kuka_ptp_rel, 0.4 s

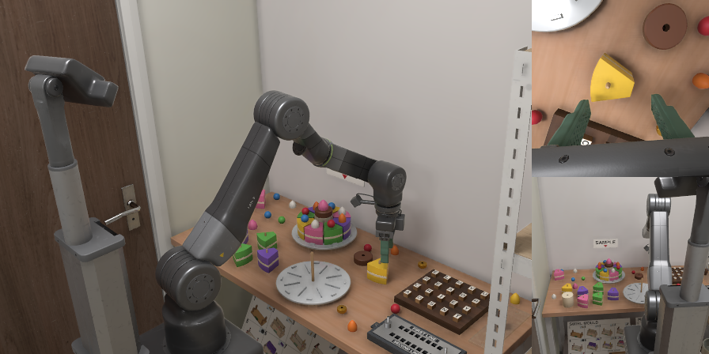R joints 7 48 73 0 59 -126, 622 -130 85, 0 0 -100, 87 50 0, 70. Torso joints 493. Base. Camera -555 -1050 999, 58 70 -41, 75 -66 -7

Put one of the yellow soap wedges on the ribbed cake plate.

PTP_REL {A1 -0.23, A2 -1.26, A3 4.51, A4 -0.02, A5 -3.38, A6 -3.94}
